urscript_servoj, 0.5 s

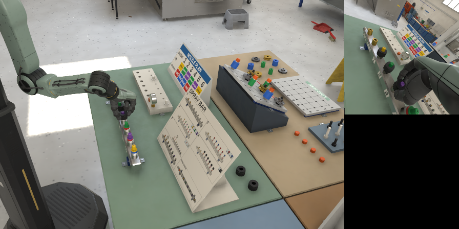R joints 77 -2 112 35 -97 -66, 281 -337 122, -1 0 -100, 100 -4 -1, 28, tips 20 31 148, 30 79 150, 8 78 149, -13 52 67. Torso joints 823. Base. Camera -506 -1129 977, 66 44 -61, 58 -82 3
servoj([1.3490, -0.0290, 1.9533, 0.6192, -1.7005, -1.1527])
rq_move(192)
set_thumb([0.020, 0.031, 0.148])
set_index([0.030, 0.079, 0.150])
set_middle([0.008, 0.078, 0.149])
set_ring([-0.013, 0.052, 0.067])
set_torso([0.823])
set_base([0.000, 0.000, 0.0000])

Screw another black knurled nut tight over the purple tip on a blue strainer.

servoj([1.3480, -0.0324, 1.9444, 0.6141, -1.6867, -1.1521])
rq_move(227)
set_thumb([0.022, 0.061, 0.139])
set_index([0.028, 0.063, 0.145])
set_middle([0.008, 0.064, 0.144])
set_base([0.000, 0.000, 0.0003])
